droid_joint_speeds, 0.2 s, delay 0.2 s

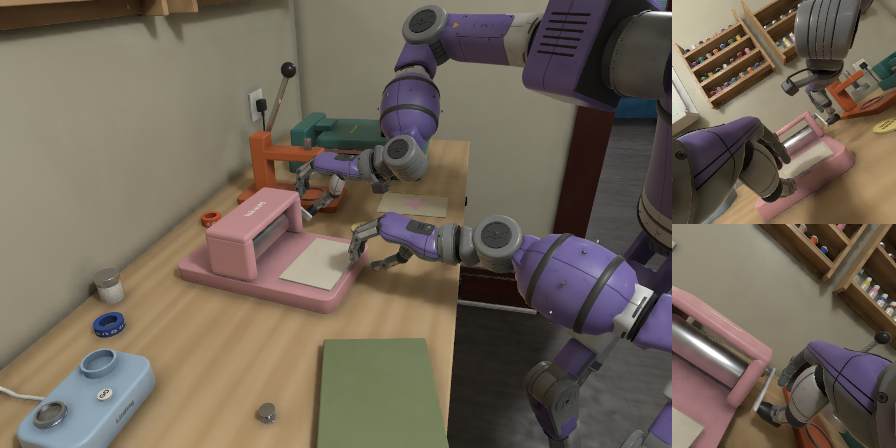R joints -39 104 28 120 1 -87 130, 468 -492 848, 35 -45 -82, 50 -65 57, 28, tips 15 25 124, 21 68 125, 4 68 125, -12 69 122. L joints 67 4 -74 92 -15 -29 52, 469 -263 823, 40 -54 -74, -45 59 -67, 21, tips 15 -29 124, 21 -65 125, 4 -65 126, -12 -66 122. Torso joints 368. Camera 839 311 1248, -42 -78 -47, -87 49 -4

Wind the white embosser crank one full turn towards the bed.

[-0.22, 0.18, 0.02, -0.31, 0.01, 0.17, 0.22, 0.71, 0.000, 0.000, 0.000, 0.000, 0.000, 0.000, 0.000, 0.000, 0.000, 0.000, 0.000, 0.000, 0.00, 0.00, 0.00, 0.01, 0.00, 0.00, 0.00, 0.77, 0.000, 0.000, 0.000, 0.000, 0.000, 0.000, 0.000, 0.000, 0.000, 0.000, 0.000, 0.000, 0.000]
